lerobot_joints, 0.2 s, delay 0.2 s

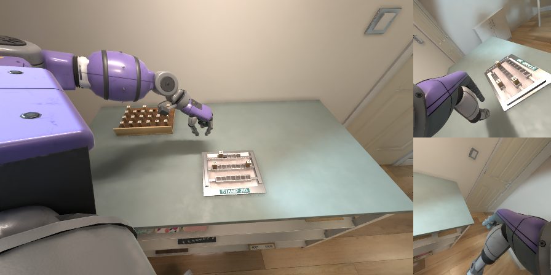R joints 18 121 17 131 86 -52 59, 440 -261 317, 0 0 -100, 100 0 0, 96, tips 15 -12 123, 21 106 124, 4 106 125, -13 107 122. L joints 94 91 -91 107 107 -36 -39, 422 372 93, 0 -1 -100, -76 65 0, 10, tips 15 -29 124, 15 -65 126, 7 -43 74, -10 -40 66. Torso joints 425. Base. Head 46 47. Camera 144 57 526, 47 49 -74, 72 -69 0
{"right_j1.pos": 18.4, "right_j2.pos": 120.6, "right_j3.pos": 17.2, "right_j4.pos": 131.4, "right_j5.pos": 85.8, "right_j6.pos": -52.3, "right_j7.pos": 59.5, "right_grip.pos": 100, "right_thumb_x.pos": 15.0, "right_thumb_y.pos": -12.0, "right_thumb_z.pos": 123.1, "right_index_x.pos": 21.1, "right_index_y.pos": 105.6, "right_index_z.pos": 124.2, "right_middle_x.pos": 4.0, "right_middle_y.pos": 106.3, "right_middle_z.pos": 125.3, "right_ring_x.pos": -12.5, "right_ring_y.pos": 106.7, "right_ring_z.pos": 121.6, "left_j1.pos": 94.3, "left_j2.pos": 90.7, "left_j3.pos": -90.6, "left_j4.pos": 106.8, "left_j5.pos": 107.4, "left_j6.pos": -35.6, "left_j7.pos": -38.5, "left_grip.pos": 10, "left_thumb_x.pos": 14.7, "left_thumb_y.pos": -29.4, "left_thumb_z.pos": 124.3, "left_index_x.pos": 14.9, "left_index_y.pos": -64.6, "left_index_z.pos": 125.8, "left_middle_x.pos": 6.6, "left_middle_y.pos": -43.4, "left_middle_z.pos": 74.3, "left_ring_x.pos": -9.9, "left_ring_y.pos": -39.9, "left_ring_z.pos": 65.7, "t1.pos": 425.1, "forward.pos": 0.0, "left.pos": 0.0, "turn_left.pos": 0.0, "pan.pos": 46.1, "tilt.pos": 47.4}

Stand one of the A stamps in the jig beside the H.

{"right_j1.pos": 18.4, "right_j2.pos": 120.7, "right_j3.pos": 17.3, "right_j4.pos": 131.4, "right_j5.pos": 85.8, "right_j6.pos": -52.3, "right_j7.pos": 59.5, "right_grip.pos": 100, "right_thumb_x.pos": 14.9, "right_thumb_y.pos": -12.0, "right_thumb_z.pos": 123.1, "right_index_x.pos": 21.1, "right_index_y.pos": 105.6, "right_index_z.pos": 124.3, "right_middle_x.pos": 3.9, "right_middle_y.pos": 106.3, "right_middle_z.pos": 125.3, "right_ring_x.pos": -12.6, "right_ring_y.pos": 106.7, "right_ring_z.pos": 121.6, "left_j1.pos": 92.4, "left_j2.pos": 95.6, "left_j3.pos": -91.0, "left_j4.pos": 91.2, "left_j5.pos": 130.3, "left_j6.pos": -44.0, "left_j7.pos": -68.6, "left_grip.pos": 10, "left_thumb_x.pos": 14.6, "left_thumb_y.pos": -29.5, "left_thumb_z.pos": 124.3, "left_index_x.pos": 14.7, "left_index_y.pos": -64.4, "left_index_z.pos": 125.8, "left_middle_x.pos": 6.5, "left_middle_y.pos": -44.1, "left_middle_z.pos": 74.4, "left_ring_x.pos": -9.9, "left_ring_y.pos": -40.1, "left_ring_z.pos": 65.4, "t1.pos": 425.1, "forward.pos": 0.0, "left.pos": 0.0, "turn_left.pos": 0.0, "pan.pos": 46.0, "tilt.pos": 47.4}
